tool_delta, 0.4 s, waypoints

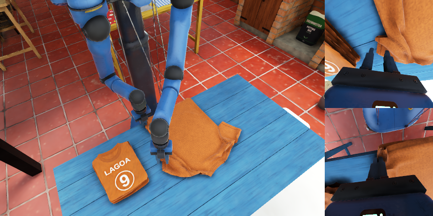R -168 874 581, 0 100 0, 86 0 51, 3. L -58 841 342, 0 98 -20, 100 0 -4, 30. Base. Camera 1676, -6 79 61, 100 7 0

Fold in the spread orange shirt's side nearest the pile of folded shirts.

R500500500500500500497 L497497522500500500500 B500500500
